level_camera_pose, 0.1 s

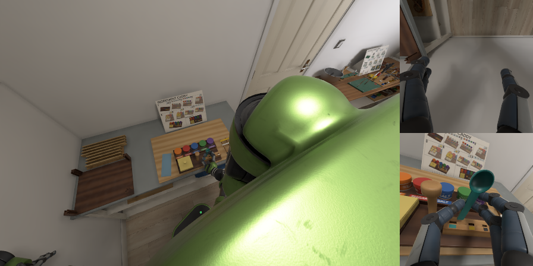R 51 905 434, -23 19 95, 88 -37 29, 16, tips 0 -11 144, 12 29 147, -12 15 151. L -640 787 -177, -14 99 2, 25 6 -97, 126, tips 0 75 145, 12 -74 147, -12 -74 147. Base. Head -45 55. Camera 1030, 0 82 57, 100 0 0
R513726359477519595588463529016t500500500i500500500m500500500 L340697206486599502525506403126t500500500i500500500m500500500 B500500500 E500500

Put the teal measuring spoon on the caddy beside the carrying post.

R509727356471511595584456531001t500504499m500493498
